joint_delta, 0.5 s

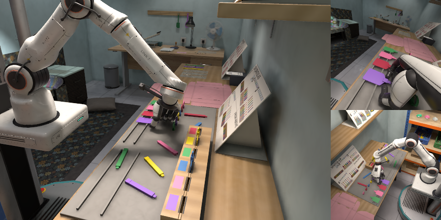R joints -6 37 100 -114 -77 99, 504 200 809, -35 1 -94, 3 100 0, 11, tips 25 43 155, 25 90 157, 9 62 105, -14 57 94, -31 56 84. Torso joints 472. Base. Camera 743 -712 1315, -18 89 -42, 98 21 3

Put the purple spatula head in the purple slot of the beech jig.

R500499500500500500490t500507500i501491500m500500500r500500500l500500500 B500500500
